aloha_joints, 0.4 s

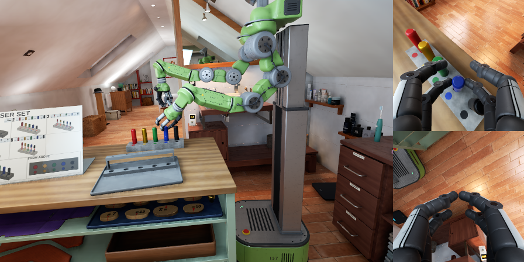R joints -3 35 51 24 117 143 144, 645 -198 175, -1 -11 -99, 94 -33 3, 0, tips 18 -8 146, 18 8 147, -18 20 147, -18 -20 147. L joints 15 -32 70 70 63 -91 67, 569 179 114, 61 -43 -67, -59 -81 -1, 37, tips 18 26 147, 18 -27 147, -18 -18 148, -18 18 148. Torso joints 724. Base. Camera 284 1288 369, 10 -96 -25, -99 -9 -7
[0.264, -0.550, 1.227, 1.224, 1.108, -1.593, 1.176, 0.29, 0.018, 0.026, 0.147, 0.018, -0.027, 0.147, -0.018, -0.018, 0.148, -0.018, 0.018, 0.148, -0.045, 0.606, 0.896, 0.420, 2.045, 2.499, 2.507, 0.00, 0.018, -0.008, 0.146, 0.018, 0.008, 0.147, -0.018, 0.020, 0.147, -0.018, -0.020, 0.147, 0.724, 0.000, 0.000, 0.000]

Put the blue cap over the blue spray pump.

[0.263, -0.550, 1.227, 1.224, 1.108, -1.593, 1.175, 0.37, 0.018, 0.032, 0.147, 0.018, -0.032, 0.147, -0.018, -0.023, 0.148, -0.018, 0.024, 0.148, -0.045, 0.606, 0.896, 0.420, 2.045, 2.499, 2.507, 0.00, 0.018, -0.008, 0.146, 0.018, 0.008, 0.147, -0.018, 0.020, 0.148, -0.018, -0.020, 0.147, 0.724, 0.000, 0.000, 0.000]
